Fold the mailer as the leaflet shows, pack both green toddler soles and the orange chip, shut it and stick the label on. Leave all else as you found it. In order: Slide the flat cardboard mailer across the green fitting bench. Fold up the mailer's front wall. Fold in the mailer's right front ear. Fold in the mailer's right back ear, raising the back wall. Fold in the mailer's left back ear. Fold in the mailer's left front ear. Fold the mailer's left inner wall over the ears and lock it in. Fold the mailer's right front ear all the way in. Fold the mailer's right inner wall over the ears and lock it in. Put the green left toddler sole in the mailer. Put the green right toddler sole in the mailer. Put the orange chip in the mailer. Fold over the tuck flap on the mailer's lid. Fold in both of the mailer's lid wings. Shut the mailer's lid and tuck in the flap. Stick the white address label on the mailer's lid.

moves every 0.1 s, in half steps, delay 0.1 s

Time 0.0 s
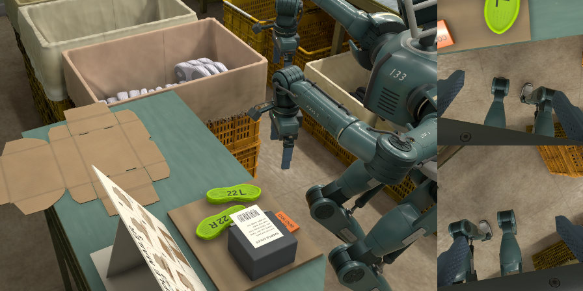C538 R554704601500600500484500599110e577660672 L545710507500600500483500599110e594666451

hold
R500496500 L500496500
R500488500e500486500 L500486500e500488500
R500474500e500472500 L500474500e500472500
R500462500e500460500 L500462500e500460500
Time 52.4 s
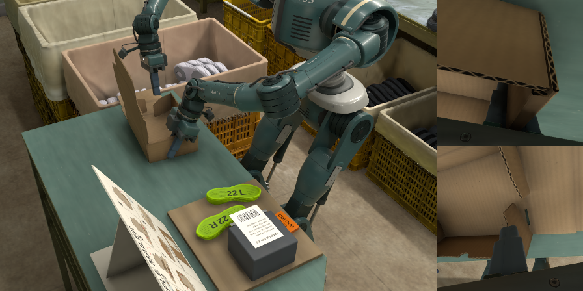C538 R454720594515593467462536585000e471652680 L469737534460589479544498410009e539659497

R436510589480500491500
R443520593482500491500 L501518494495498506500
R449526595484500492500 L501518494504498511500
R454530593486500493500 L501518494513496515500
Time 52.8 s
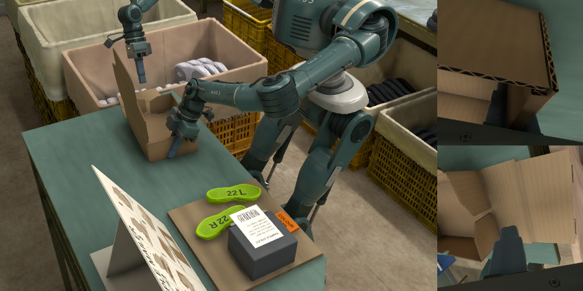C538 R441723613520586454465550579000e478653691 L469737534459589481544501410009e540659496

R461546579486500496500 L501518494520496518500
R472558555490498498500 L501518494520498518500
R495550502495498497500e492514485 L500518496513498515500
R517526455500500500510 L499518497500498509500
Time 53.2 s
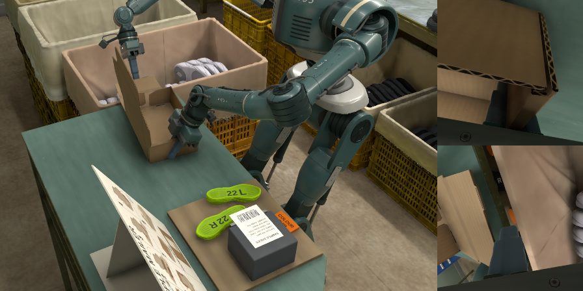C538 R436732624523582447467557575000e479656691 L470737534453588493544517412008e546661490

R522484444507500503507 L499518497488500503500
R516450461513500506517 L499518497477500498500
R511440472514500507500 L499518497471500495500
R510448474517500506522 L499518497471500495500
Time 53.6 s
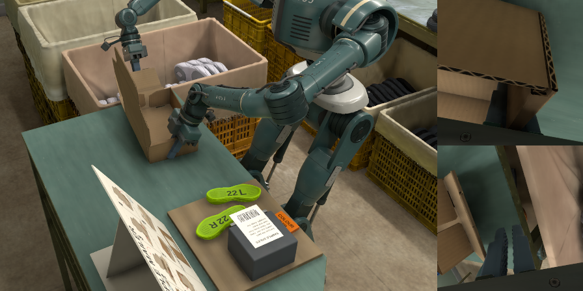C538 R440725615520586453465551579017e478653691 L469737534458589484544506411008e541660494

R510456469519500507500 L499518497478500501500
R513460464521500508518
R518464458521500508500
R519468451521500508518
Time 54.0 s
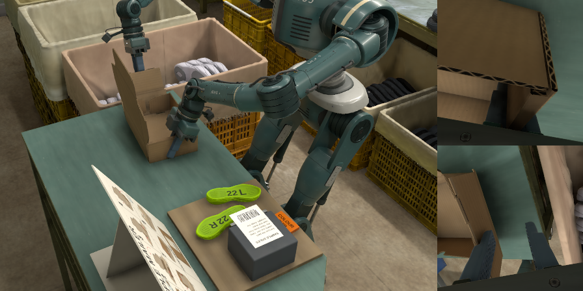C538 R443716608515593467462536585044e475650687 L469737534460589479544498410008e539659497

R519474449520500509500 L501518494493500506500
R520482448520500509518e470486451
R521494450519500507500
R517506455517500506519
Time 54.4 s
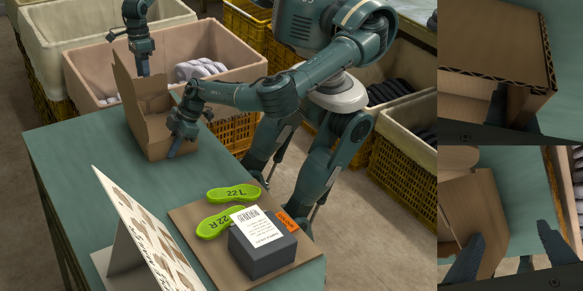C538 R448712598508598481460521589071e469648677 L469737534460589479544498410008e539659497

R515522463514500507500
R514532467514500507500
R511546472517500506500
R507556477516500508488
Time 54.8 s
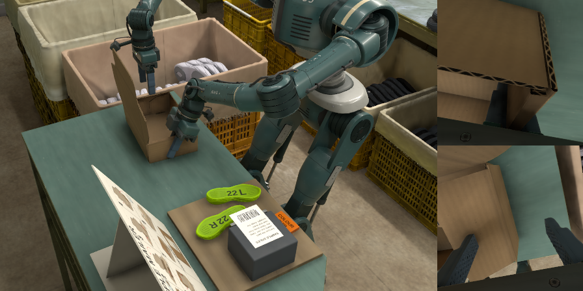C538 R451718591503600492459508591085e465649666 L469737534460589479545498411008e539659497

R501552483509502518500
R496542485502500529478
R494534488499500535500
R493530492499500535485e498506490
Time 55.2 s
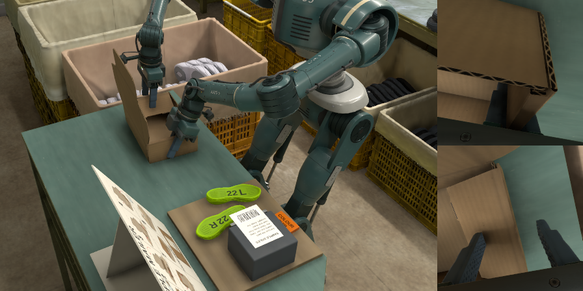C538 R451727587485599495460498591061e464653662 L469737534461589479545498410008e539659497

R491528496500498533500
R488528497500496533486
R489532499499496535500
R486534502496496538460
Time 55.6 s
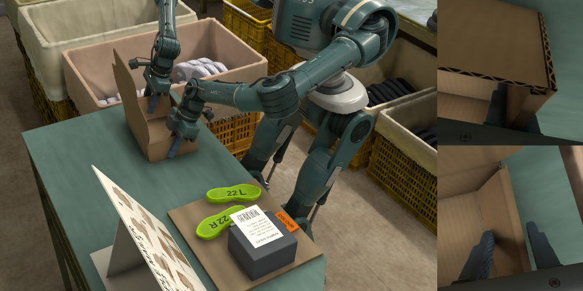C538 R449732586461592494460489591039e464655659 L469737534460589479544498410008e539659497

R484526506491496533461
R487518509485496526500
R492518507485500513500
R495514506488502501500
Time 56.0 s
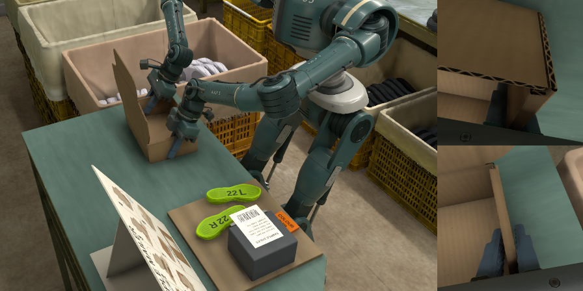C538 R447734587447583480458495591011e466658665 L469737534460589479544498410008e539659497

R491514509497504501500
R489514510
R489516510
hold
hold
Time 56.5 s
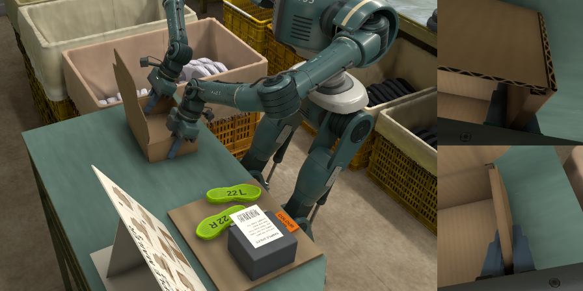C538 R448734587449583476458500591008e467659668 L469737534460589479544498410008e539659497

R479526501507504503509
R472534493509502504500e492508470
R475540493507502503509
R483538499507504503500
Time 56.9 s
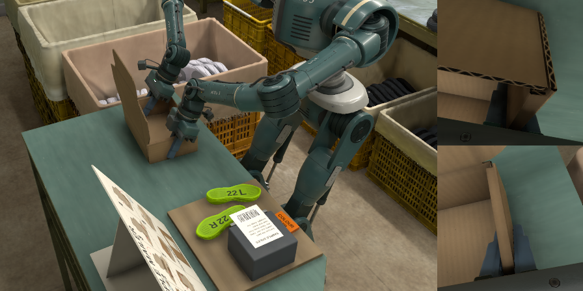C538 R445736585449583476456499590011e466659666 L469737534461589478546498411008e539659497

R489536504505506503509
R489536504
hold
hold
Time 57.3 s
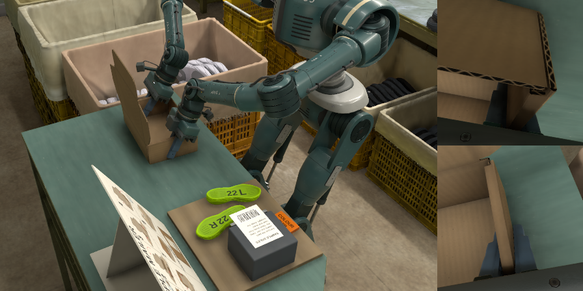C538 R445737586450583476456499590011e466659665 L469737533461589478546498411008e539660497

R496518505504504506490 L509514504492502507500
R503506508504502506500 L518512509
R514504513504500506500 L533510515493500506500
R521504517506500507500 L543512520493498506500e503504499
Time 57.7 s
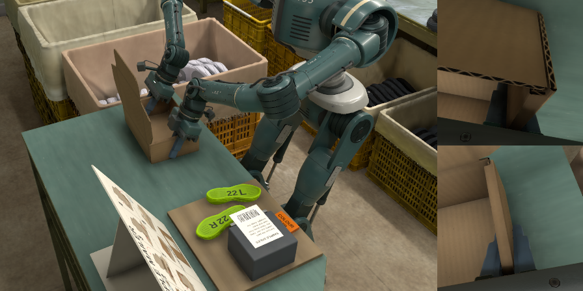C538 R447737586451583475454500589009e467659667 L472737535461589477548498412008e540660496

R525504518506498507500 L550512521494496504500
R523506517507498508500 L550512521494496504500
R517506515508500506500 L542514518
R512508512508502506500 L532514513495500502500
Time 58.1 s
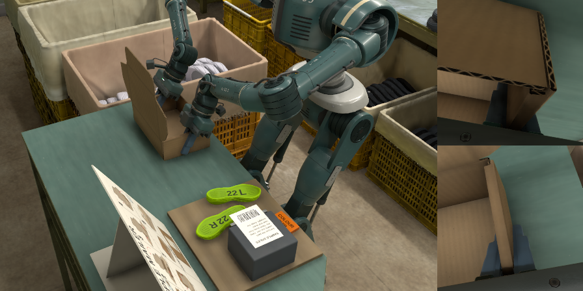C538 R454736589451583472451500587009e468659671 L481737539461588475551498414008e540660496

L521514508
R495506506
hold
R491506505
L505512503494502504523
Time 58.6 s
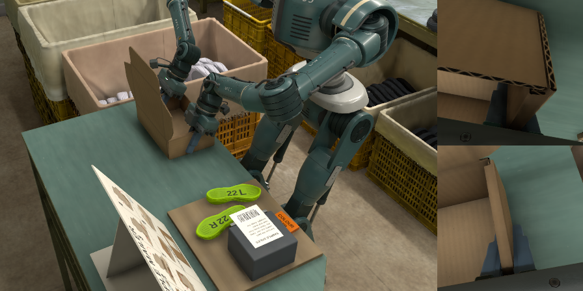C538 R455736590452583472450500587009e468659672 L482737540461589474552498415008e541660495

R491510505 L502504501
R491512505 L498492499
L504464502
L513434506496502503500
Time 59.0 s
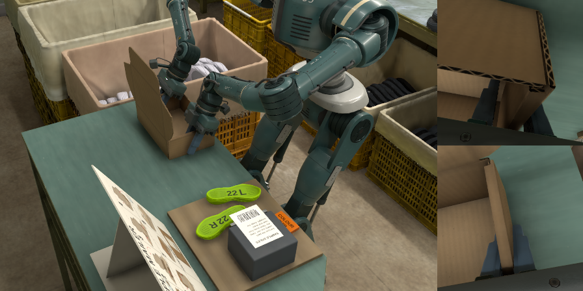C538 R455737590453584472450500587009e468659671 L483736540461588474551497414031e540659495

L519420502
L524422491502502496506
L527440462505508489500
L529458430507512481507
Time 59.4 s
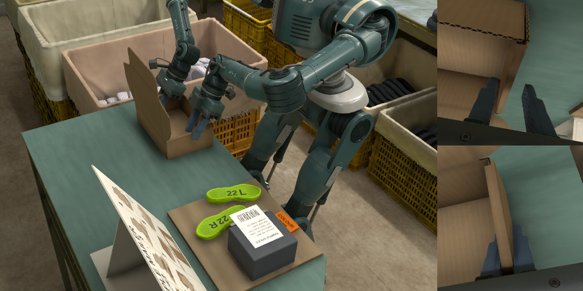C538 R455737590452584473451500587009e468659671 L487719539461589475550497413037e544649489

L529476410509516476500
L530484404512516475505
L529490401512516475500
L527490400512516475506
